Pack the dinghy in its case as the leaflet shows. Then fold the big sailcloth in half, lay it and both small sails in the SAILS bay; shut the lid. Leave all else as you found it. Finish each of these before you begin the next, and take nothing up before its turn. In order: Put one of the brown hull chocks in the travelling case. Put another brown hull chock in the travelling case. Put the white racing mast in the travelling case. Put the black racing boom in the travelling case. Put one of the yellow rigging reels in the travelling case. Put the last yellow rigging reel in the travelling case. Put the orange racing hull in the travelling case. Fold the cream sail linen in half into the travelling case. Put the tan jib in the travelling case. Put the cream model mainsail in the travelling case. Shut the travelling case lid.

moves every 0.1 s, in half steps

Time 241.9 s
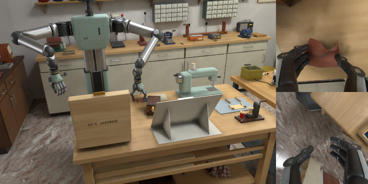C525 R340684654500600500583500444045t500468645i523531647m500530647r477530646e277584680 L491724695502600500400502500069t500544645i523457647m500457647r477457647e531600730

hold
L502510500500500502500
hold
Lm500499500
Lt500498500i500502500m500502500r500502500
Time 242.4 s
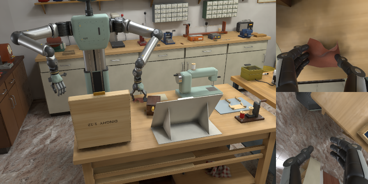C525 R340684654500600500583500444045t500468645i523531647m500530647r477530646e277585680 L491724695502600500400502500069t500544645i523457647m500457646r477457646e531600730

L500508502498500500500t500496500
Lt500488499i500506500m500506500r500506500
Lt500479497i500511499m500511499r500511499
L501508502500500498500t500472494i500515498m500515498r500516498
